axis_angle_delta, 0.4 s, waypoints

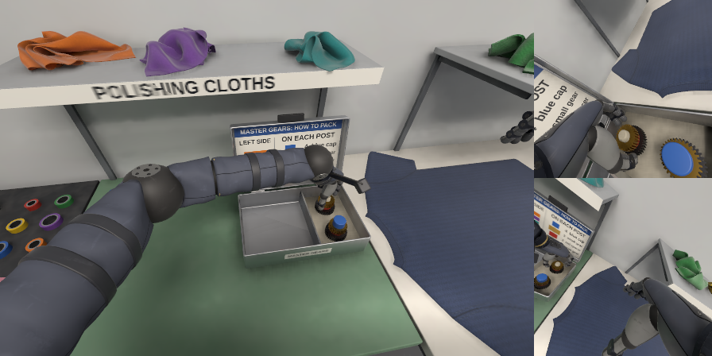R 428 -435 338, 0 0 -100, 100 0 0, 96, tips 15 -12 123, 21 106 124, 4 106 125, -13 107 122, -28 104 102. L 587 -175 66, 0 0 -100, -81 59 0, 58, tips 15 -10 124, 24 -83 126, 6 -83 126, -10 -40 65, -22 -40 58. Head 0 43. Camera 133 0 568, 73 0 -68, 0 -100 0

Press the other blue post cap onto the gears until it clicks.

right position: 0.0 0.0 0.0
left position: -0.1 0.0 2.2; gripper: 5.0; thumb: 0.0 -0.5 0.0; index: 0.0 0.5 0.0; middle: 0.0 0.5 0.0; ring: 0.0 0.0 0.1; little: 0.1 0.0 0.1
